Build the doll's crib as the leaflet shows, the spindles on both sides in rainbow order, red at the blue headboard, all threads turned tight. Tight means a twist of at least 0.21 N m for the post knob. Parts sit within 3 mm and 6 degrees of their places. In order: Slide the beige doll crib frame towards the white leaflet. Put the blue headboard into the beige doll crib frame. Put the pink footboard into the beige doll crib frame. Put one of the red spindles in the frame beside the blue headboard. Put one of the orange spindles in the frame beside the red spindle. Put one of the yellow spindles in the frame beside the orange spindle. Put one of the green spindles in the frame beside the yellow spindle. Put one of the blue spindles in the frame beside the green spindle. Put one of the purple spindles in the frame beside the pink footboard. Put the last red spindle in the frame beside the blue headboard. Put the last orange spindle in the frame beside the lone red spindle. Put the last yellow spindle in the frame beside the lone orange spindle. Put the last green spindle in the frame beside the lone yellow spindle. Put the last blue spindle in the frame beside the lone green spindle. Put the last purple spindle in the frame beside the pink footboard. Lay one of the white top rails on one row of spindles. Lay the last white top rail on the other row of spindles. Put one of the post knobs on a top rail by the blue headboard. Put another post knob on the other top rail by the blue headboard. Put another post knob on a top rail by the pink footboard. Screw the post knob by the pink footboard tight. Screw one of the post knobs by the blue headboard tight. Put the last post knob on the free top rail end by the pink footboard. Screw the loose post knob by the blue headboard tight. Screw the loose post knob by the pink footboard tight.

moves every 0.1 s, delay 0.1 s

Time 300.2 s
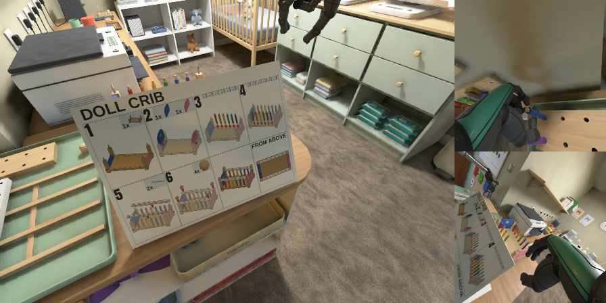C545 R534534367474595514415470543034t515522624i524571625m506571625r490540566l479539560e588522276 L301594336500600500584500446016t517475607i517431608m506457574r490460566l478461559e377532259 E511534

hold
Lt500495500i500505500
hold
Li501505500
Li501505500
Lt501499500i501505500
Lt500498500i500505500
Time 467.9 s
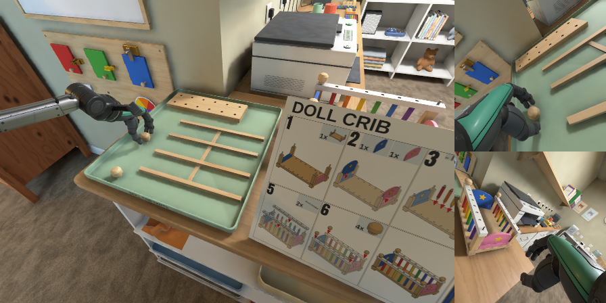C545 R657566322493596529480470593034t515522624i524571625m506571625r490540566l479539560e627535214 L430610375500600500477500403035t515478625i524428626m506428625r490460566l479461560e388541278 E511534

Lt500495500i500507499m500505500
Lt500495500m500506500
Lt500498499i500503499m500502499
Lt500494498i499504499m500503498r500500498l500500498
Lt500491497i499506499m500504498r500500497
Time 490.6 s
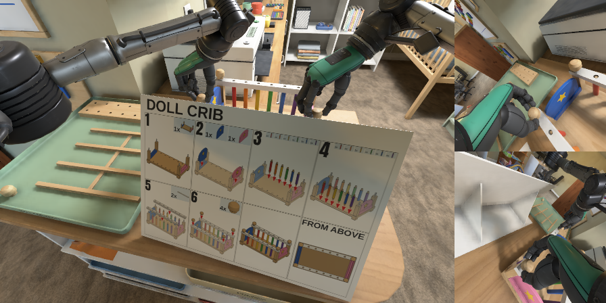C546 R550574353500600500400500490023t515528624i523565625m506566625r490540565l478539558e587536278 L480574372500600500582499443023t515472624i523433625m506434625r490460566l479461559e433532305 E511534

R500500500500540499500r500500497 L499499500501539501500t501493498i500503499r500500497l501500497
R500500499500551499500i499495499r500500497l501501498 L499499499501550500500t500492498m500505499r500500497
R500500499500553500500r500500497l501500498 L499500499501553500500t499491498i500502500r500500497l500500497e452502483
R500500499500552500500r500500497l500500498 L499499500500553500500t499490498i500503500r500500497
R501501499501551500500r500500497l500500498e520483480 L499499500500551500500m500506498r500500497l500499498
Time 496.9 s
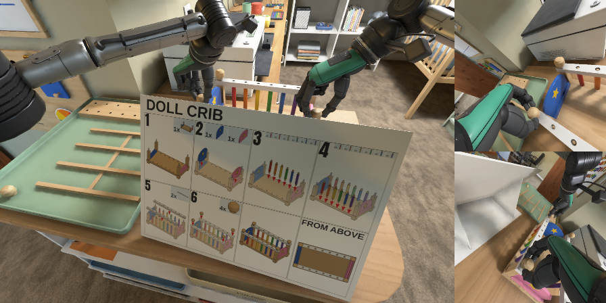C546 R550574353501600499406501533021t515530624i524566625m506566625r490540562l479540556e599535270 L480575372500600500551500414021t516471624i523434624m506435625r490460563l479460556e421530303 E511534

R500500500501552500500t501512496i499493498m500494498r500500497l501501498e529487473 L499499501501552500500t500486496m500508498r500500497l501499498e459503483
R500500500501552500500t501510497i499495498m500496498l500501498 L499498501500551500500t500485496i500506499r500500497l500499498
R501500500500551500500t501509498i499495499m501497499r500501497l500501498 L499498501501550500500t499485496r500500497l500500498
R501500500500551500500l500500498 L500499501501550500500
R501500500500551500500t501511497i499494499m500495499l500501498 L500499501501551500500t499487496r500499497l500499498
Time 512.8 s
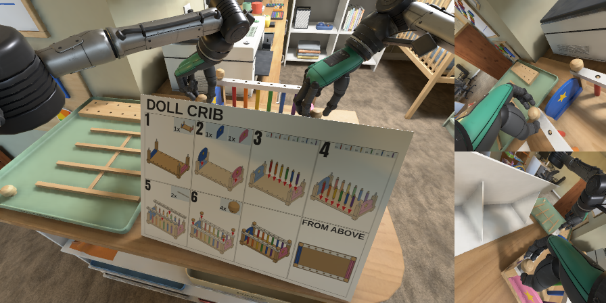C546 R550575353500600500401500486034t514522625i524571626m506571625r490540566l479539559e585534279 L480575372500600500585500447033t515477625i524429626m506430625r490460566l479461560e434528305 E511534

L500500500
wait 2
R500499500500501500500t501506500i500494500m500495500 L500500500500501500500t500494500i500506500m500504501
hold
R501500500500502500500t500506500i500495500m500495500 L500500500500502500500t500495500i500505500m500505500
Rt500504499i500498499m500499499 Lt500497499i499503499m500501499
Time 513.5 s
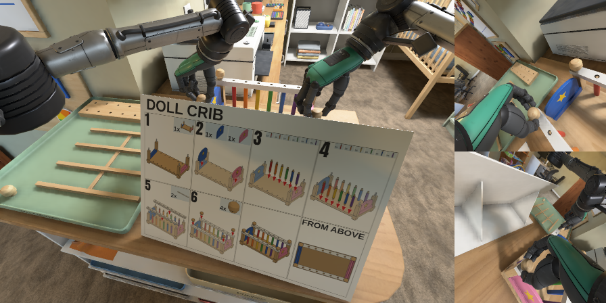C546 R550575353500600500401500488024t515528625i524566626m506566626r490540566l479539559e585534279 L480575372500600500584500445024t515472625i524434626m506434626r490460566l479461560e434528305 E511534

R500500500500502500500t501509497i499495498m500497498r500500498l500500499 L500499500500502500500t501493498i499504499m500502499r500500498l500500498
R500500500500505500500t501513496i499493498m500494498r500500497l500500497 L500499500500505500500t501491497i499505498m500503498r500500497l501500497
R500500500500521500500t501514496i499493498m500494498r500500497e527499485 L500499500500521500500t501491498m500504499e479495495
R500500499500539499500t501515496i499492498m500494498r500500497l501500498 L500499500501539500500t501491498i499506499r500500497l501499497
R500499499500551500500r500500497l501501498 L499498499501550500500t501489497i499506499m500504499r500500497
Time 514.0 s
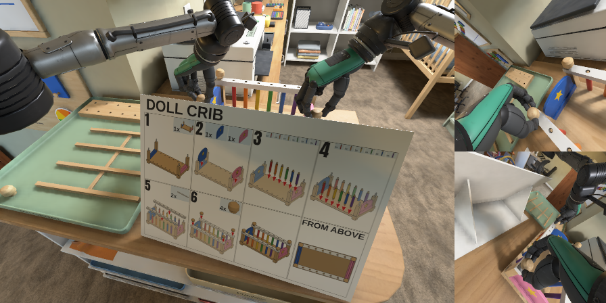C546 R550575353501600500403501524021t514529624i524565625m506565624r490540562l479540556e595534273 L480576372500600500559500419022t515471624i524435626m506434625r490460562l479460556e426527304 E511534

R500499499500553500500t502514496r500500497l501501498e539490468 L499499500501553501500t501487496m500505498l500500498e454502484
R500500500500552500500t503514496m500495498r500500497l500500498 L499499500501552501500t500486496i499508498m500506498r500500497l500500498
R500500500501551500500t503512497i499493498m500496499r500500497l500500498 L499498500501551500500t500487497l500500498
R500500500501550500500t503511497i499494498l500500498 L499499501500549500500i499507498r500499497l500499498
R500500500500549500500r500501498l500501498e501477495 L499499501500548500500t500489497m500505498l500499498e481505489
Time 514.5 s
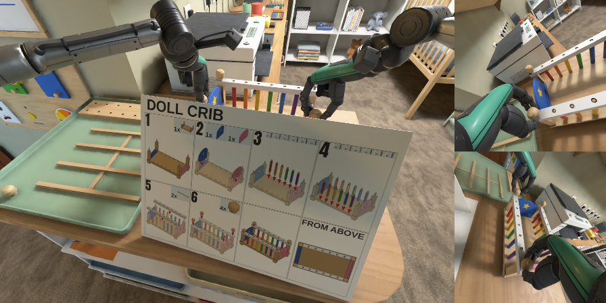C546 R550575353500600500457500590021t514529624i524565625m506565625r491540558l479540552e608527262 L480576372499600500474499403021t515471624i524435626m506435625r491459558l479460552e408530296 E511534

R500500500500549500500m500497499 L499499501500548500500t499491498i499506499m500504499
R500500500500550499500r499501499l500501499 L499499501501549500500t499492498i500505499m500503499r499499499l500499499
R500500500500552499500r499501499 L499500502501550500500
R500500501500553499500r500502499e471486522 L499500502500551500500t499494498i499504498m500502499r499498500
R501500501500553499500 L499501501499552500500t499495499i499503499r500499501l500500501
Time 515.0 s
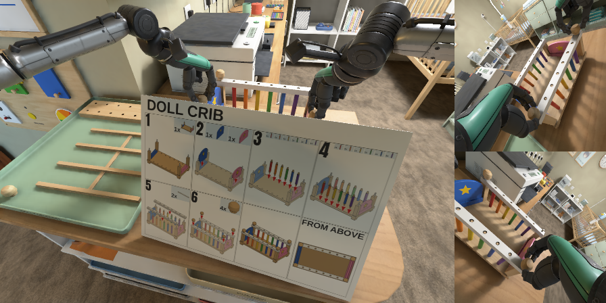C546 R550575353500600500541500591021t515529624i524565625m507565625r490542556l478542551e600519267 L480576372499600501410499457022t515471624i524435626m506435625r490457557l478459551e407534296 E511534

R501500501499553499500 L500501500499553500500m500501500r500500502l501501502
R501500501499551499500t503513497m499496499r499501500 L501501500499550500500t499493498i499506498m500503499
R501500500499547499500e460500522 L501502499499546500500t499491498i499508498m500504499r500500499l501500500
R501500500499540499500 L501502499500540501500t500492498l500499499
R500499500499526499500m500498499 L501501498500526501500t500491498r500499498
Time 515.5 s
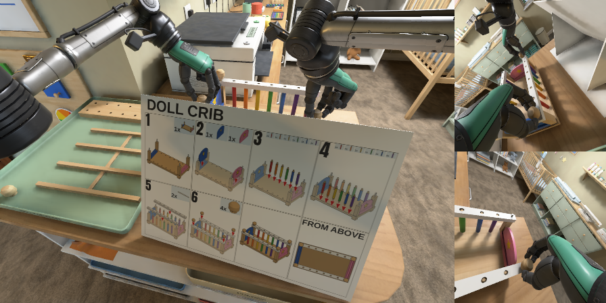C546 R550575353500600501591500540021t515528624i524564625m506564625r490543556l478542551e582518278 L480575372501600501404501529021t514471624i524435625m506435625r490458557l479459552e431535305 E511534

Lt501491498l500499499
R501500500t504512497i499495499 Li499505499
Lt502491498m500502499
Rt504511497i499495499m500498499 Lt502492498i499504499
Rt502506499i499498500m500499500 Lt501496499i500502499m500501499
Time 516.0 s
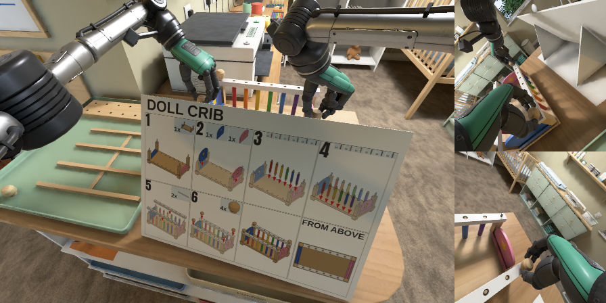C546 R550575353500600500595500532022t515528624i524564625m506564624r490543556l478542551e579518279 L480575372501600501407500538022t513472624i524435625m506435625r490457556l478458551e436534306 E511534

Rt499500500i500500499m500500501 L500501499499499500500t501500500i501500500m500501500
R501500500500491500500t500499500i500501500m500501500 L500501500499490500500t500501500i500499500m500499500
R501500500500476501500t500499500i500502500m500502500 L500501501500475500500t500501500i500498500m500498500e458504491
R500500499499463501500t500499499i500503500m500503499 L499499501500463500500t500502500i500497500m500497500
R500499499499455501500t500499500i500503500m500504500 L499498499500455499500t500503500i500498500m500497500
R500500499500450501500t500498500e540500475 L500498499500450498500t501504500i499496500m500497500r500502503l500502502
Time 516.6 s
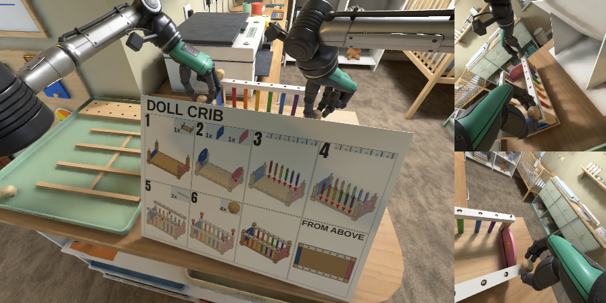C545 R550575353500600500572500569028t515525624i524568625m506567624r490543556l478542551e590518274 L480576372499600500400499494028t513475624i524432626m506432625r490457556l478458551e418536301 E511534

R501500499500448501500i500502500r500499502l500499501 L501498499500448498500r500503504l500501503e458492479
R500500499500448501500m500501500r500498503 L501498500500449498500t501501500i500498500m500498500r500502507l501502505
R500499499500448501500m500502501r500497504l501498505 L501498499501450498500t501500500l500501504
R500500499500449501500i500501501r500499506l500500504 L501500499500450499500r500500504l500500503
R500500500500449501500l500499503 L501499499500450499500l500500502e501487500
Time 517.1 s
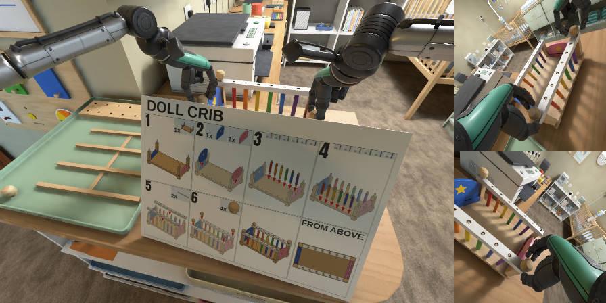C545 R550575353501600500501500600032t514523625i524570625m506570625r490540560l478540555e606522263 L480576372500600500435500424033t514477624i524429626m506429625r490460564l478460557e405532294 E511534

R500499501500450502500i500501500r500500504l500500502 L502499500500451499500r500500502
R501499501500450502500e502518501 L501499500500451500500
R501498501500450502500r500500502l501500502 L501499500499450500500l501500501
R500499500500449502500 L501499500500449500500e535491516
R499500500500447502500 L501501500499448500500
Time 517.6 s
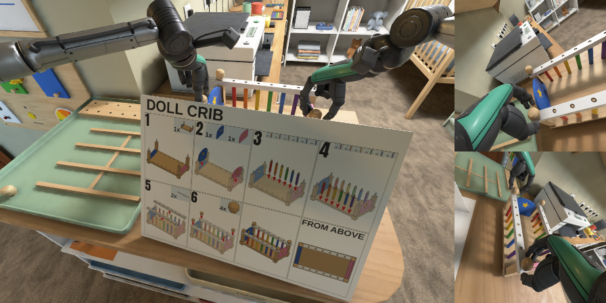C545 R550575353501600499419501559033t514523625i524571625m506571626r490540566l479539558e605531265 L480576372501600500524500403033t514477624i524429626m506429625r490460566l479460559e414527299 E511534

R499499500500447502500l500500501 L500500500499447500500l500501501
R499500500500448501500 L500501499499447500500e550499515
R498499500500456501500 L500501498499456501500
R498499499500474501500 L501499498499474501500
hold
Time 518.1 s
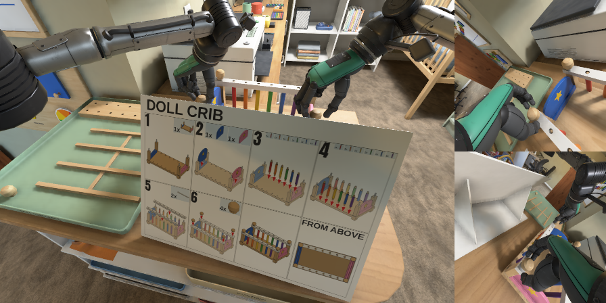C546 R550575353499600500401499487033t514523625i524571625m506571626r490540566l478539559e585534278 L480576372500600500584500446033t514477624i524429626m506429625r490460566l479461560e434526305 E511534

L500499499
hold
Rt501503500i500499500m501498500 Lt501498500i500502500m500501500
Rt501506500i500496500m501494500 Lt501495500i500506500m500504500
R500499500500501500500i500496500 L500500500500501500500t500495500
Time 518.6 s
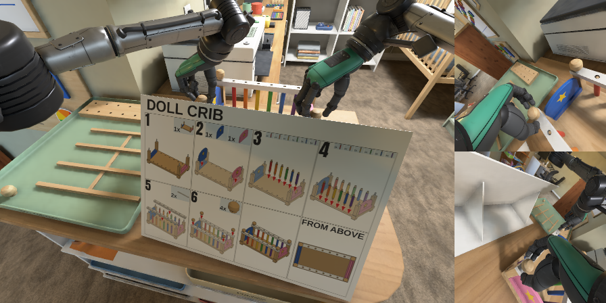C546 R550575353500600500401500486029t515526625i524569625m507568626r490540566l478539559e585534279 L480576372500600500585500447029t515475624i524431626m506430625r490460566l479461560e435526305 E511534

R500499500t500504500i500496500 L500499499500502500500t500496500i500505500m500504500
R500499500500502500500t500502499i499500500m499498499 L500499499500502500500t500499500i499502500m500501500
Rt500508498i499498499m499495498r500500498l501500499 L500499499500502500500t500494498i499504499m500502499r500500498l500499499
R500500500500503499500t501511497i499496499m499494498r500500497l501500497 L500499500500503500500t500493498m500502499r500500497l501500497
R500500500500518499500t501512497i500496499m500494498e523498487 L500499500500518500500i499505498r500500497l501500497
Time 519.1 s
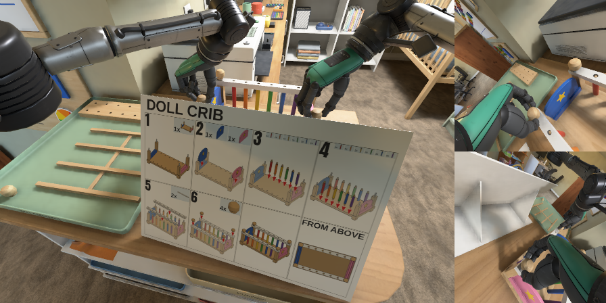C546 R550575353500600500401500488023t515528624i523566625m506565625r490540565l479539559e586534278 L480576372500600500583500445022t515471624i524435626m506434625r490460565l479461559e434526305 E511534

R500500499500537499500t501512497i500495499m500494498r500500497l501500497 L499499500500536500500t500492498i499505498m500503499r500500497l501500497
R500499498500549500500t500513497m500494498r500500497 L499498499501549500500t501490498i499505499m500504499r500500497l501500497
R500500499500553500500t501514496i499494499m500493498l500500498e541490467 L499499499501552500500t501488497i499506499m500505499r500500497e453501484
R500500499500552500500m500493497r500500497l500500498 L499499500501552501500t500487496i499507498m500505498r500500497l500500498
R500500499501550500500t502513496l500500498 L499499500501550501500t500486496i499508498m500506498r500499497l500500498
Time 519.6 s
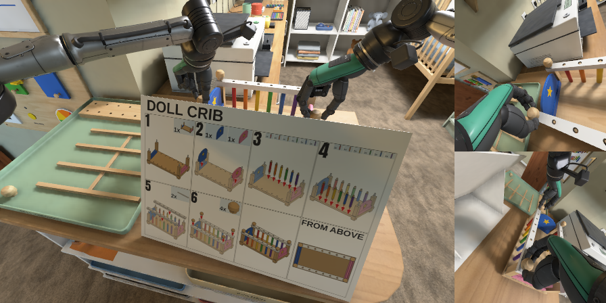C545 R550575353501600499421501562021t515530624i524566625m506564625r490540560l479540554e605530265 L480576372500600500521500402021t516471624i523436625m506434625r490460560l479461554e415527299 E511534

R500500499501548500500t502511497i499495499m500494498r500501497l500501498 L499499501501549500500t500487496i499507498m500505498l500499498
R500500500500548500500t502510498i499496499e502476493 L498499501500548500500r500499498e476507487
R500500500500549499500t502509498m500495499r500501498l500501499 L498499501500548500500t500488496m500504498l500499499
R500500500500550499500r500501499l500501499 L498499502501548500500i500506498r499499499l500499499
R500500500500550499500t501507498i500497499m500496498r500501499 L498499502501549499500t499488497
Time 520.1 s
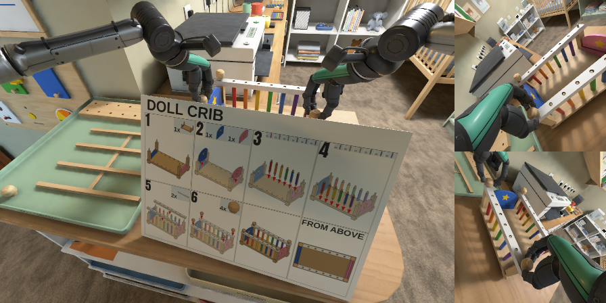C546 R550575353499600500493500600021t515529624i523566625m506565626r490541557l478541552e606520262 L480576372499600499441499419021t516471624i524436625m506435624r490459557l479459552e405531294 E511534

R500501501500551499500r500501499e474487520 L498499502500550500500t499486496i499507498m500505498r499499499l500499499
R500500501499551498500t501506498r500501499 L499500502500551500500t499485496r500498499
R501500501499552498500t501508498i499497499m500496499 L500500502500551500500t499485496i498509498m500506499
R500500501499552498500t502513497i499496499m500495499e459496526 L500501501500551500500e544503520
R500500500500548498500t502516496i499494499 L501501500500547500500
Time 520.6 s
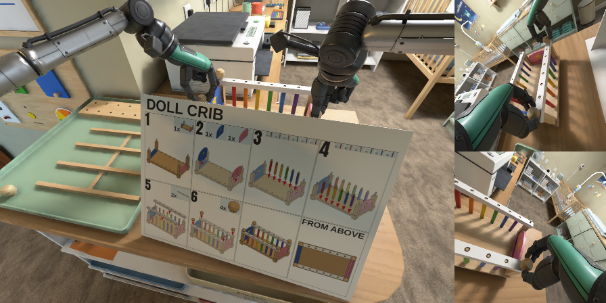C546 R550575353499600500566500575022t515528624i524565625m506564625r490542556l478541551e590516273 L480575372500600500401500485021t516470624i524435626m506435625r490457556l478458551e417536301 E511534

R500500500499544499500i499495499m500495498 L501502500500543501500t498488497i499508498m500505498
R501500500499532499500t503514496 L501502499499532501500t498490497i499506498m500504498
R501500501499516499500t503512497i499496499m500496499r499501500 L501501499499517501500t498491498m500503499
Rt503511497i499497499m500497499 Lt499492498i499504499
Rt503510498 Lt499491498
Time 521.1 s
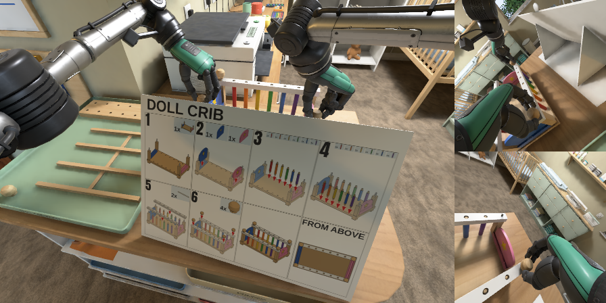C546 R549575353500600500595500532021t514528624i523565625m506564625r490543556l478541551e579518279 L480575372501600501407500538021t515472624i524436625m506435625r490457556l478458551e436534306 E511534

R501500500 Lt500492498m500502499
Rt503509498 Lt500493498i500503499
Rt502507498i500498499m500498499 Lt500495499i500502500m500501500
Rt500502500i500499500m500499500 L500501500500499500500t500498500i500501500
R501500501499496500500t500499500i500501500m500501500 L500501500500495500500t500501500i500499500m500499500
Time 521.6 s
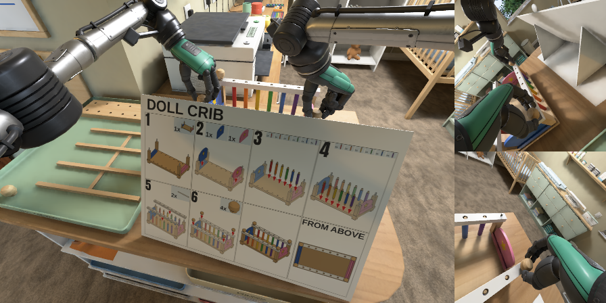C546 R550575353500600500595500532022t515528624i523565625m506564625r489543556l478541551e579518279 L480575372500600500407500537022t514472624i524436625m506434625r490457556l478458551e436534306 E511534

R501500501500482500500t500499500i500502500m500502500e514495493 L500501501500482500500t500501500i500498500m500499500
R501500500500468501500t500499500i500503500m500503500 L500500501500468499500t500502500i500498500m500498500
R501499499500458501500t500499500i500503500m500503500e535493480 L499498500500458499500t500502500i500497500m500497500e444501483
R500499499500452500500t500498499i500503500m500504500 L499497500500452499500t500503500i499496500m500497500
R500499499500448500500t500497499i500501500 L500497500501449498500
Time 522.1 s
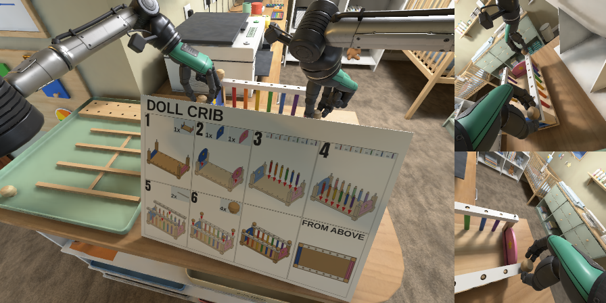C546 R550575353500600500571500570029t515524625i523569625m507567625r489543556l478541551e592516272 L480576372499600500400499492028t514475624i524432626m506431625r490457556l478458551e415535300 E511534

R500500499500448501500t500498500m500503500r500499501l500500501e536506475 L501498500501448498500t500502500
R501500500500449501500r500498503 L501498499501449498500t501501500i500499500r500501502l500501501
R500499500500449501500i500501500r500499503l501498505 L501498499500450498500r500502506l500502505e489482492
R500499500500449501500r500499506l501499503 L501498499500451498500r500501504l500501504
R500499500500449502500t500501500l501498504 L502498500500451499500m500499501r500501506l501501506
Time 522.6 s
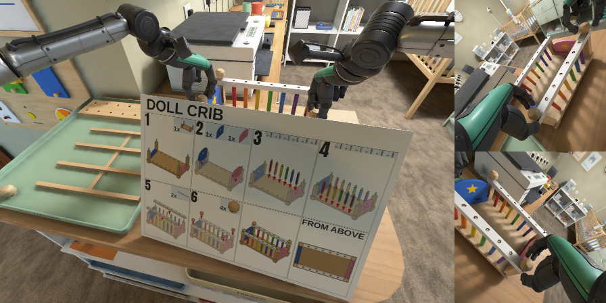C545 R550575353501600499482501598034t514522624i523570625m507571625r490541561l478540555e606521262 L480576372500600500450500413032t515477624i524429626m506430625r490459560l478460555e405529294 E511534

R501500500500450502500r500500503l501498503 L502500500500451499500r500501505
R501499501501451502500r500500502l501499503 L501500501500451500500r500502503l501501503
R500499501501451502500r500500502 L501500500499451500500r500500502l500500502e531491515
R499500501500449501500 L500500500499450500500r500500501l500500501
R499500500500448501500r500499501l500501501e469513528 L500500500499448500500
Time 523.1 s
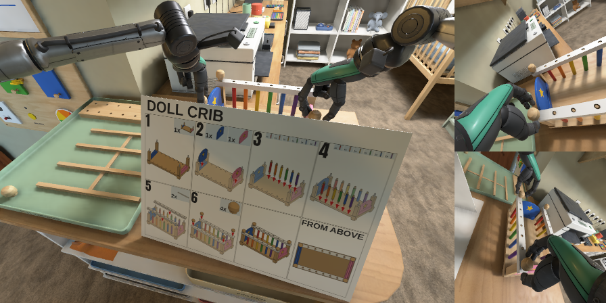C546 R550575353501600500419501559033t515523624i523570625m507571625r490541565l479538559e603532266 L480576372501600500524500403033t515477624i524429626m506429626r490460565l479461559e417525300 E511534

R499500500500448501500r500499501 L500501499499447500500
R499499500500450501500 L501500499499449500500e550500513
R499500499500464501500 L501500498499464500500
R499499499
R500498499500496499500 L499499498499496501500
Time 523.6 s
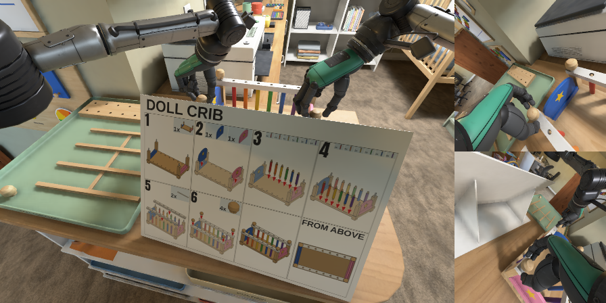C546 R550575353499600500401499486033t515523624i523571625m507571625r490540566l479539559e585533278 L480576372501600501585500447033t515477624i524429626m506429626r490460566l479461560e434525305 E511534

hold
hold
hold
R500500500500501500500t500502500m500499500 Lt500498500i500503500m500503500
R500500500500502500500t500505500i500497500m500495500 L500500500500501500500t500495500i500506500m500506500
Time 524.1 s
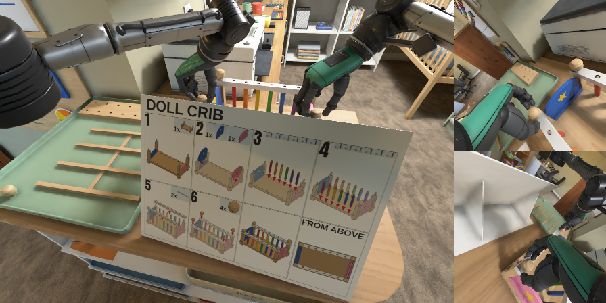C546 R550575353500600500401500486033t515523624i523571625m507571625r490540566l479539559e585533279 L480576372500600500585500447033t515477624i524430626m506429626r490460566l479461560e435525305 E511534

Rt500505500 L500499500500502500500t500495500i500506500m500506500
R500500500500502500500t500505500i500497501m500495500 L500499500500502500500t500496500
Rt500503500i500497501 L500500499500502500500t500497499i500502499m500502499
R500500499500505500500t500501500i500501500m500499500 L501500499500505500500t501492498i499504499m500504498r500500497l500500498
R500500499500521499500t501507498i500498499m500497499r500500499l500500499e527498485 L501499500500522500500t501490497i499506498m500505497l501500497
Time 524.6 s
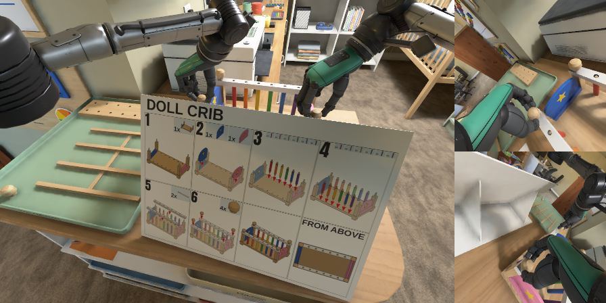C546 R550575353500600500401500489024t515527625i523567626m507566625r490540566l479539559e586533278 L480576372500600500583500444023t515472624i524434626m507434626r490460566l479461559e434525305 E511534

R501500500500540499500t501513496i500496498m500495498r500500497l500500497 L500499500500540500500t501490497m499506497r500500497
R501499499500551500500t502514496i500495499m499494498l501500497 L499498500501550500500t501490497i499506498r500500497l501499497
R500499499500553501500t502514496i499493498m499493497r500500497e539488468 L499498499501552500500t501487496i499506498m500506498r500500497e455502485
R499499499500551500500t502514496m499492497r500500497l501501498 L500498500501551500500i499507498m500506498r500500497l500500498
R499499499501550500500l500500498 L499498500501549500500t500486496i499508498m500508498r500500497l500500498
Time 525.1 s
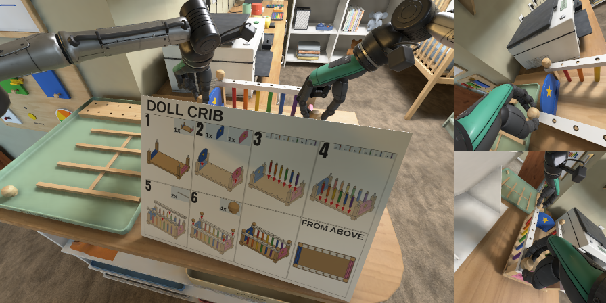C546 R550575353501600499423501564021t514530624i524566625m506564625r490540562l479540556e605529264 L480576372500600500517500402021t516471624i523436625m506435625r490460560l479460555e414526299 E511534

R499499499501549500500m500494498r500500497l500500498 L499498500501548500500l500500498
R500499500501548500500t503514496l500500498 L499498501501548500500e480506489
R500499500500548499500r500501497l500501498 L499499501500548500500t500486496m500507497r500499498l500499498
R499499500500550499500e484478510 L499499501500548500500
R499499501500551499500 L499499501500549500500t499488497i499505499m500505498
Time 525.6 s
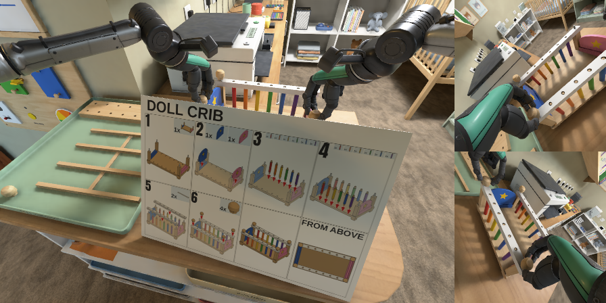C545 R550576353500600499496501600021t514530624i524566625m506564625r490540558l478541553e605519263 L480576372499600499438499421020t516471624i523436625m506436625r490459557l479459551e405530294 E511534

R500499501500551499500t502513496r500501499l500501498 L499499501501550500500t499489497r499498499l500499499
R500499501500551499500i499494499r500501499 L499500501500550500500t498490497m500504498
R500499501500552498500r500501499e460492525 L499501501500551500500
R500499501500551498500m500496499r500501499 L500501501499550500500t498491498i500505498r500499500
R500499501499546498500 L500501500499546501500
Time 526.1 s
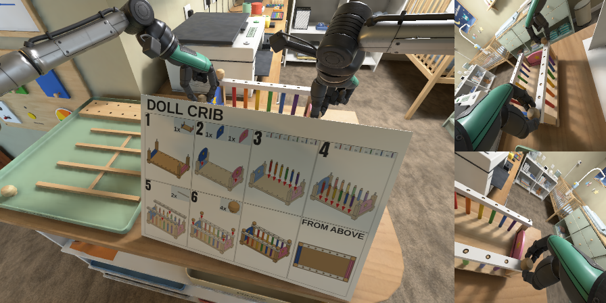C545 R550575353499600501574500567021t514529624i524566625m506563625r490542556l478541551e589514273 L480576372500600501400500497021t516471624i524435625m506435625r490457556l478458551e418536302 E511534

R501500501499541499500t503512497i499496499r500501499e463504519 L501502499499541501500t498490497i499506498m500506498
R501499501499529499500 L501501499499529501500t498489497i499507498
R501499501500515499500m501497499 L501501499499514501500t498488497
Rt504511498 Lm500507498
R500499500 Lm500506498
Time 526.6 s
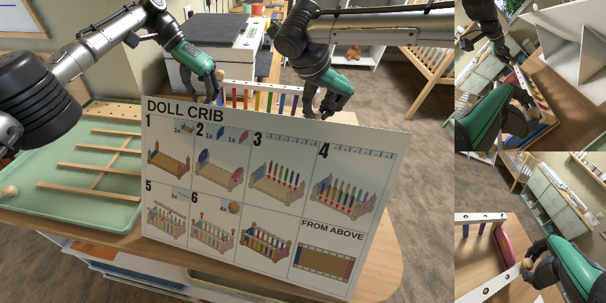C545 R550576353500600501595500531021t514529624i523566625m506564625r490543556l478542551e578516279 L480576373501600501407501537021t515471624i524436625m506435625r490457556l478458551e436534306 E511534

Rt503510498i499496499
Rt502507498i499498499m500498499 Lt499492498i499504499m500504499
R500499501499499500500t500502500i500499500m500499500 Lt500498500i500501500m500501500
R500500501499494500500t500499500i500501500m500501500 L500501500500494500500t500501500i500499500m500499500
R500500501500480500500t500499500i500501500m500502500 L500501500500480500500t500501500i500498500m500498500
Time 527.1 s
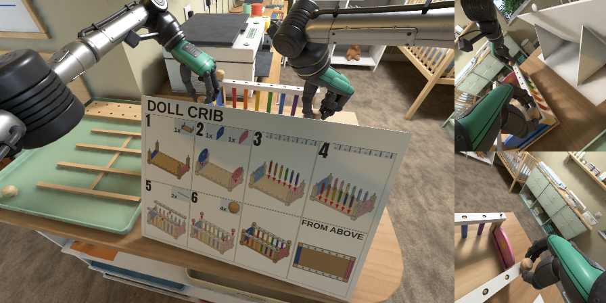C545 R550576353500600500594500534024t514527625i523567625m507565625r490543556l478542551e579516279 L480576372500600500406500535023t515473624i524435625m506435625r490457556l478458551e435534306 E511534

R500500500500467500500t500498500i500502500m500502500 L499500501500467499500t500501500i500498500m500498500e446504488
R501499499500457501500t500498500i500503500m500502500e536495481 L499498500500457499500t500502500i500498500m500497500
R501499499500452501500t500496500i500503500m500504500 L500498499500451498500t500503500i500497500m500497500
R501498499500449501500i500501500m500504500r500500501l500500501 L500497499500449498500
R500501499500448501500t501498500i500501500r500500503l500499504e536508476 L500498499500449498500m500498500r500501501l500501501
